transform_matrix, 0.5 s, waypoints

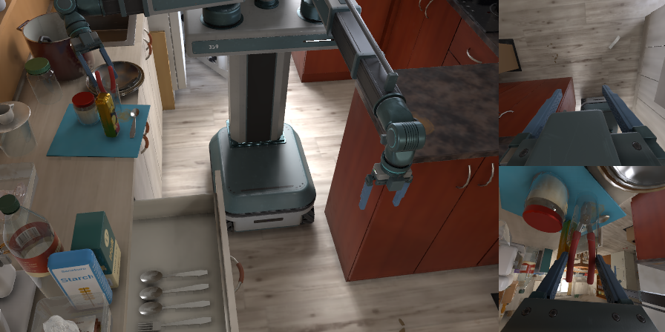R 305 -550 334, 69 39 -61, -49 87 -1, 54. L 794 169 241, 0 0 -100, 0 -100 0, 80. Camera 1417 -270 1125, -66 10 -74, 13 99 2
right matrix: -0.524 -0.495 0.693 0.305 -0.305 0.869 0.390 -0.550 -0.795 -0.008 -0.606 0.334; gripper: 0.054
left matrix: 1.000 0.000 0.001 0.794 0.000 -1.000 0.002 0.169 0.001 -0.002 -1.000 0.241; gripper: 0.080

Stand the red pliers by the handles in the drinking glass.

right matrix: -0.525 -0.495 0.692 0.306 -0.308 0.869 0.388 -0.550 -0.793 -0.009 -0.609 0.334; gripper: 0.078
left matrix: 1.000 0.000 0.002 0.794 0.000 -1.000 0.001 0.169 0.002 -0.001 -1.000 0.241
